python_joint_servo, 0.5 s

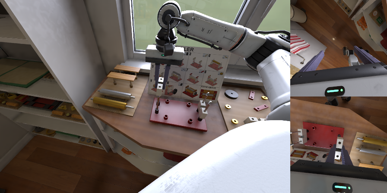R joints 92 58 -77 104 -85 104 89, 443 -293 1044, 0 0 -100, 67 75 0, 21. L joints 139 72 -124 119 108 -95 51, 360 340 1063, 0 0 -100, 13 -99 0, 128. Torso joints 390. Head -30 45. Camera 141 -41 1362, 61 -35 -71, -50 -87 0
right.servo_j([1.613, 1.011, -1.342, 1.823, -1.483, 1.816, 1.555])
right.gripper.move(0.021)
left.servo_j([2.423, 1.264, -2.163, 2.084, 1.888, -1.658, 0.890])
left.gripper.move(0.128)
torso.move(0.390)
head.move(-0.522, 0.785)

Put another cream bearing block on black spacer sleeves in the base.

right.servo_j([1.501, 1.037, -1.383, 1.861, -1.571, 1.699, 1.550])
right.gripper.move(0.000)
head.move(-0.520, 0.785)
